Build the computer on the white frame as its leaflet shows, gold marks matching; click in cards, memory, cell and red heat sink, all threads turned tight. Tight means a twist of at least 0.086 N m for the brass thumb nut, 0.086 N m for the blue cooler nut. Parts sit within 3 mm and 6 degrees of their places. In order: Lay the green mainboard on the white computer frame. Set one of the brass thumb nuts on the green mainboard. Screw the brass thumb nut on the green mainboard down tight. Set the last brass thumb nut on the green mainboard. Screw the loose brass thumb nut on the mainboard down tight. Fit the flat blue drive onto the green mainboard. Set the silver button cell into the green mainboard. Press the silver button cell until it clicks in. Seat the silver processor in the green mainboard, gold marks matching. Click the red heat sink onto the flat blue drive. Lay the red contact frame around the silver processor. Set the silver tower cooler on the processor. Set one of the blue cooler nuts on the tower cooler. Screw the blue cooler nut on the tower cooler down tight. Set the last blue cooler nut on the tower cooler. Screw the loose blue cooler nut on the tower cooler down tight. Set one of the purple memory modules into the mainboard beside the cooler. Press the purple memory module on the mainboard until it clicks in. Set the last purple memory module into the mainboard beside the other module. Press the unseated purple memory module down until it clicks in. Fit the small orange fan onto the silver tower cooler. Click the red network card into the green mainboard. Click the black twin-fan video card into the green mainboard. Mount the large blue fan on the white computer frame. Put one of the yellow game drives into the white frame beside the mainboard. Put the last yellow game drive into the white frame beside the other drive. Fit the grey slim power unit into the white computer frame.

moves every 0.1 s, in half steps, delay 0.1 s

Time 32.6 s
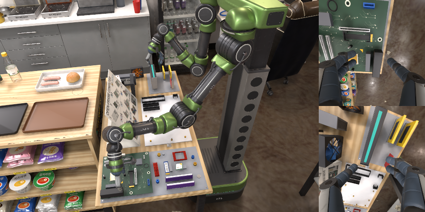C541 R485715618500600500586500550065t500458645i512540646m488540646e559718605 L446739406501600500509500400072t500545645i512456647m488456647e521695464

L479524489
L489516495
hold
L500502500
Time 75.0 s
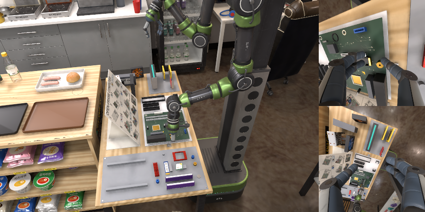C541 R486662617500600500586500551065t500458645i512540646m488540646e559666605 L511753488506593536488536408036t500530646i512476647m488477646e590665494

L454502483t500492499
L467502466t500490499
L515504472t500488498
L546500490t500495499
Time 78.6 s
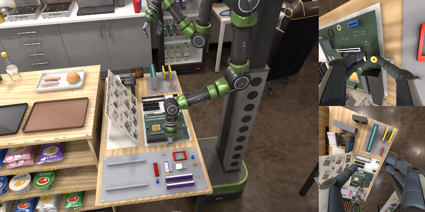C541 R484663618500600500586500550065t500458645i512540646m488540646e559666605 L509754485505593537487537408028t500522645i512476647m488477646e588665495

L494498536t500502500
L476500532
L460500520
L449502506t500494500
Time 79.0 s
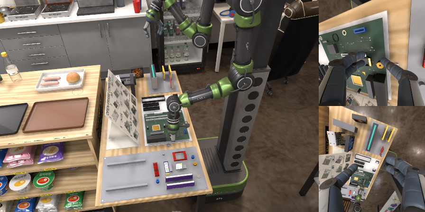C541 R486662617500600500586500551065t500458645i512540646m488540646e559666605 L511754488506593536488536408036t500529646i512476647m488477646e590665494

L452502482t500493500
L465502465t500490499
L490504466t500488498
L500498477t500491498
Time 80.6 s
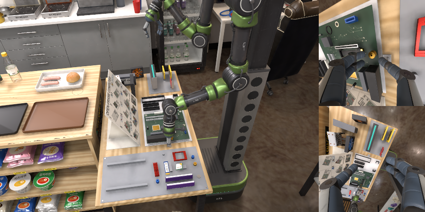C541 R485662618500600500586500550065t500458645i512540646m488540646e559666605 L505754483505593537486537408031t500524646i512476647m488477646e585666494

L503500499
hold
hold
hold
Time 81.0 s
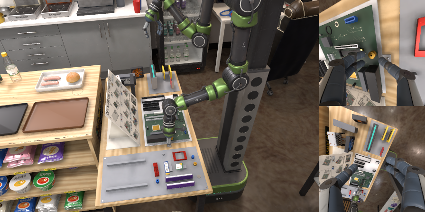C541 R485662618500600500586500550065t500458645i512540646m488540646e559666605 L505754483505593537487537408031t500524646i512476647m488477646e585666494

L528498508
L549498516
L543500529
L518500535
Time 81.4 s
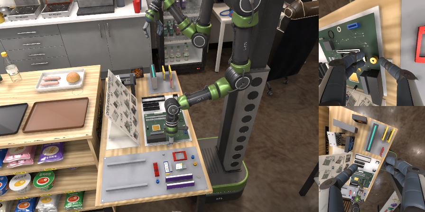C541 R485662618500600500586500550065t500458645i512540646m488540646e559666605 L510754485505593537487537408031t500524646i512476647m488477646e588665495

L492500535
L477500530
L462500519
L452502506t500494499
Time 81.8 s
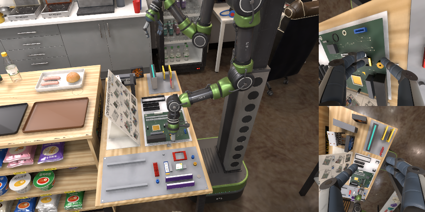C541 R486662617500600500586500551065t500458645i512540646m488540646e559666605 L511754488506593536488536408036t500530646i512476647m488477646e591665494

L455502482t500492499
L470502465t500490499
L517504473t500488498
L546500490t500494499
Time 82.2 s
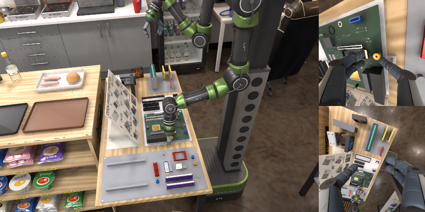C541 R485662618500600500586500550065t500458645i512540646m488540646e559666605 L506754485505593537487537408030t500524645i512476647m488477646e586666494

L544498515t500501500
L523498531t500503501
L497498536
L478500531
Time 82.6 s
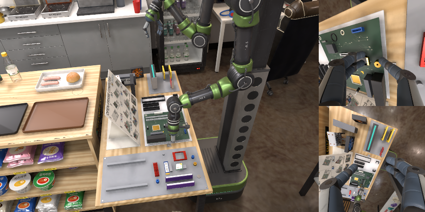C541 R485662618500600500586500550065t500458645i512540646m488540646e559666605 L511754487505593537486537408032t500526646i512476647m488477646e591665495

L461500518
L450500505t500495499
L453502481t500494499
L464500464t500494499
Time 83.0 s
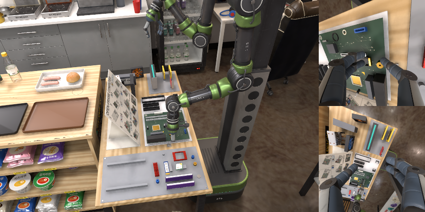C541 R486662617500600500586500551065t500458645i512540646m488540646e559666605 L510754488506593536489536407036t500529646i512476647m488477646e589665494

L507504474t500490499
L542500493t500494499
L543498517t500499500
L523498531t500502500
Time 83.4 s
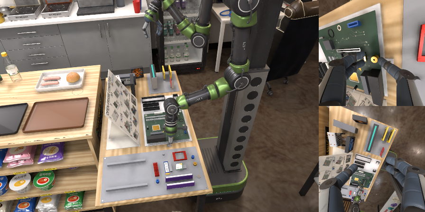C541 R484663618500600500586500550065t500458645i512540646m488540646e559666605 L509754485505593537487537408029t500522645i512476647m488477646e588665495

L498498534
L478500531
L461500518
L450500505t500494499
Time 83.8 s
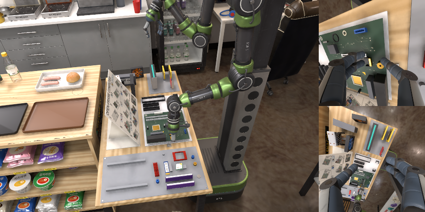C541 R486662617500600500586500550065t500458645i512540646m488540646e559666605 L511754489506593536487536408036t500529646i512476647m488477646e591665494

L453500481t500493499
L465500465t500492500
L514504473t500489499
L545500492
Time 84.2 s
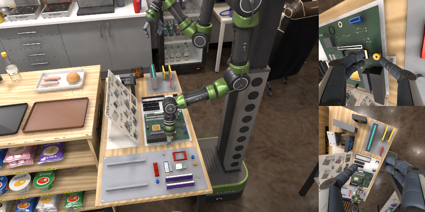C541 R485662618500600500586500550065t500458645i512540646m488540646e559666605 L506754485505593537487537408031t500524645i512476647m488477646e586666494

L543498517t500501500
L523498531
L495500535t500501500
L477500530
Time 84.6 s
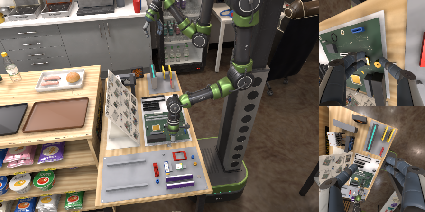C541 R485662618500600500586500550065t500458645i512540646m488540646e559666605 L511754487505593537486537408033t500526646i512476647m488477646e591665495

L461500518
L452500506t500495499
L453500481t500494499
L464500464t500493499
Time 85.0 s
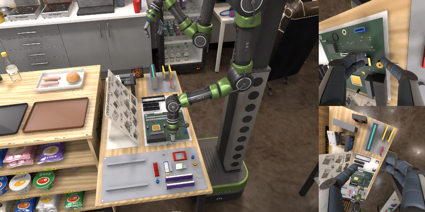C541 R486662617500600500586500551065t500458645i512540646m488540646e559666605 L510753488506593536489536407037t500530646i512476647m488477646e589665494

L510504473t500489499
L545500492
L543498517t500500501
L522498532t500502500
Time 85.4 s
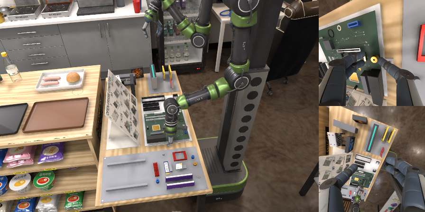C541 R484663618500600500586500550065t500458645i512540646m488540646e559666605 L509754485505593537487537408029t500522645i512476647m488477646e588665495

L495500535t500502500
L477500530
L461500518t500497499
L452500506t500495499
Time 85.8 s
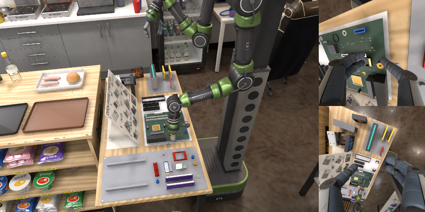C541 R486662617500600500586500550065t500458645i512540646m488540646e559666605 L511754489506593536487536408036t500529646i512476647m488477646e590665494

L453500481t500493499
L465500465t500492499
L510504473t500489499
L545500492
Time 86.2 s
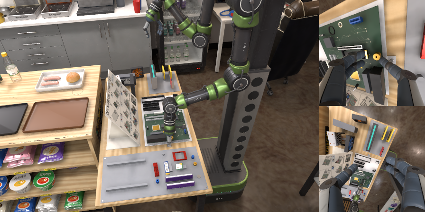C541 R485662618500600500586500550065t500458645i512540646m488540646e559666605 L506754485505593537487537408031t500524645i512476647m488477646e586666494

L543498517t500500501
L523498531t500502500
L495500535t500501500
L477500530
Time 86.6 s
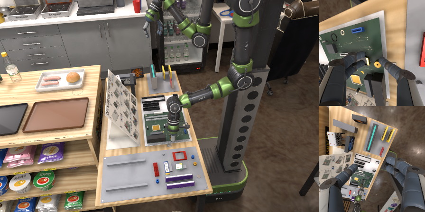C541 R485662618500600500586500550065t500458645i512540646m488540646e559666605 L511754487505593537486537408032t500526646i512476647m488477646e591665495

L461500518
L452500506t500495499
L454500483t500494499
L461500464t500493499
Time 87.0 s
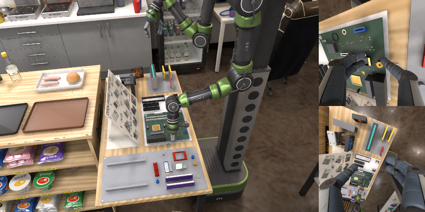C541 R486662617500600500586500551065t500458645i512540646m488540646e559666605 L510753488506593536489536407037t500530646i512476647m488477646e589665494

L485504467t500489498
L499500476t500494499
Lt500500501
Lt500503501
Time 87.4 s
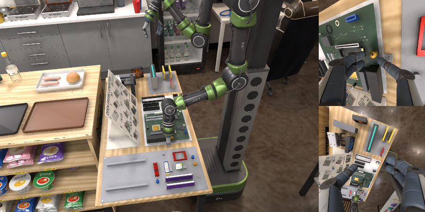C541 R484663618500600500586500550065t500458645i512540646m488540646e559666605 L505754484505593537487537408028t500521645i512476647m488477646e585666494

hold
hold
hold
hold
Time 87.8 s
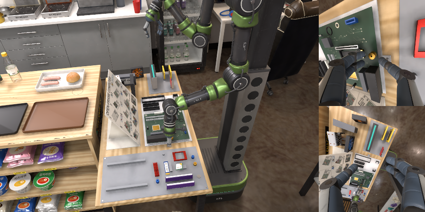C541 R485662618500600500586500550065t500458645i512540646m488540646e559666605 L506754483505593537486537408031t500524646i512476647m488477646e585666494

L499500502
hold
L500500500
hold
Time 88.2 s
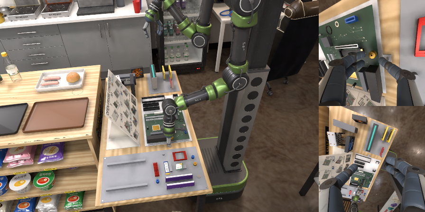C541 R485662618500600500586500550065t500458645i512540646m488540646e559666605 L505754483505593537487537408031t500524646i512476647m488477646e585666494

hold
hold
L526498507
L549498516
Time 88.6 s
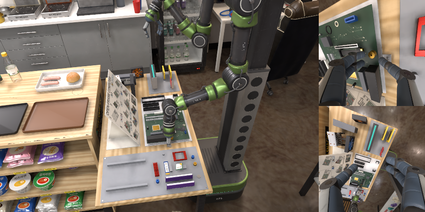C541 R485662618500600500586500550065t500458645i512540646m488540646e559666605 L505754483505593537487537408031t500524646i512476647m488477646e585666494

L544500527
L518500535
L492500535
L478500531
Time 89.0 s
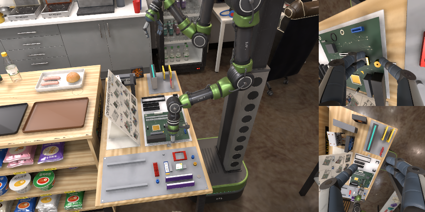C541 R485662618500600500586500550065t500458645i512540646m488540646e559666605 L511754487505593536486537408033t500527646i512476647m488477646e591665495

L464500520t500495499
L454502507t500492499
L456502484t500490499
L473504467t500487499
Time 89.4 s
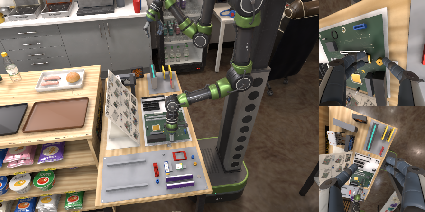C541 R486662617500600500586500550065t500458645i512540646m488540646e559666605 L508753488504593536488536407040t500533646i512476647m488477646e588665494

L518502471t500486498
L546500491t500490498
L544498515t500499500
L523498531t500503500
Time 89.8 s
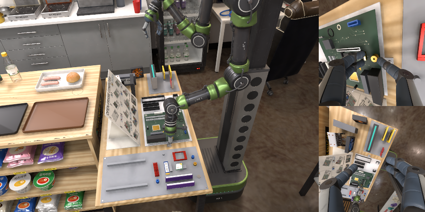C541 R484663618500600500586500550065t500458645i512540646m488540646e559666605 L509754485505593537487537408028t500521645i512476647m488477646e588665495

L496500537t500502500
L477500533
L461502521
L451502507t500493499
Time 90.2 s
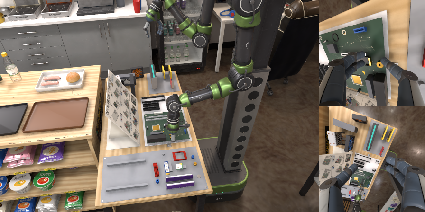C541 R486662617500600500586500551065t500458645i512540646m488540646e559666605 L511753488505593536488536408037t500530646i512476647m488477646e590665494

L456502484t500491499
L474504465t500486498
L496502465t500486498
Lt500490498
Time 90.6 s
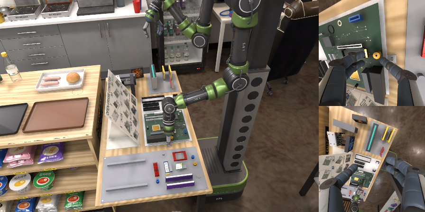C541 R485662618500600500586500550065t500458645i512540646m488540646e559666605 L505754485505593537487537408031t500524645i512476647m488477646e585666494

L506498490t500499500
Lt500504501
Lt500505501
hold
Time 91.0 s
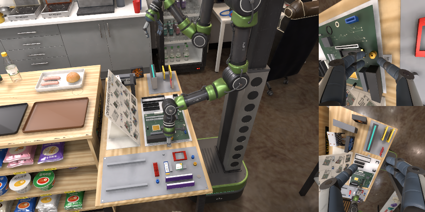C541 R485662618500600500586500550065t500458645i512540646m488540646e559666605 L506754483505593537486537408028t500521645i512476647m488477646e585666494

hold
hold
hold
hold
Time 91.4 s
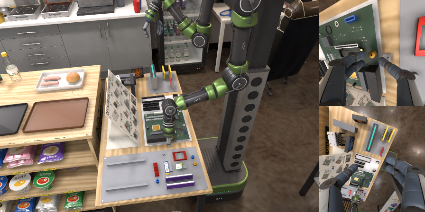C541 R485662618500600500586500550065t500458645i512540646m488540646e559666605 L505754483505593537487537408030t500524645i512476647m488477646e585666494

hold
hold
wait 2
L503498499
L504498500
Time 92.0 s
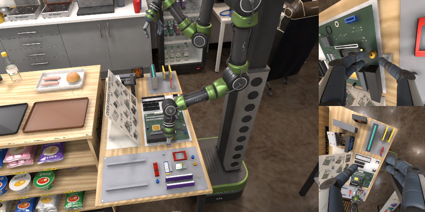C541 R485662618500600500586500550065t500458645i512540646m488540646e559666605 L505754483505593537487537408030t500524645i512476647m488477646e585666494

hold
hold
hold
hold
L526500507
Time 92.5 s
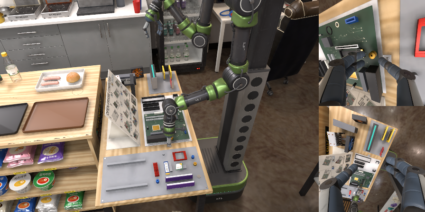C541 R485662618500600500586500550065t500458645i512540646m488540646e559666605 L506754483505593537487537408030t500524645i512476647m488477646e585666494

L547500515
L543500526
L518498535
L492498535
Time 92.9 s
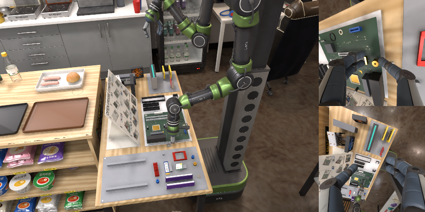C541 R485662618500600500586500550065t500458645i512540646m488540646e559666605 L511754486505593537487537408031t500524645i512476647m488477646e590665495

L477500530
L462500519
L452502506t500493499
L455502482t500492499
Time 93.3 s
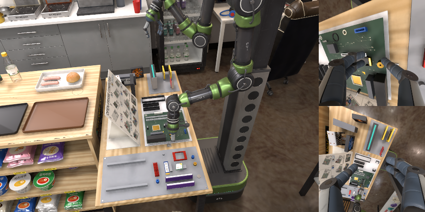C541 R486662617500600500586500551065t500458645i512540646m488540646e559666605 L511753488506593535488536407037t500531646i512476647m488477646e590665494

L472504466t500488499
L520504472t500487498
L547500492t500496499
L546498517t500502500
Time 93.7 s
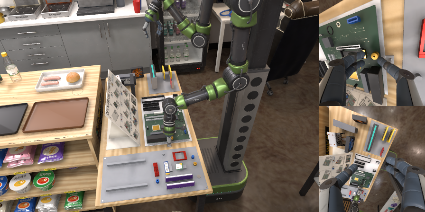C541 R484663618500600500586500550065t500458645i512540646m488540646e559666605 L507754485505593537487537408027t500520645i512476647m488477646e586666494

L523498531t500503501
L495498535t500502500
L477500530
L461500518t500498500
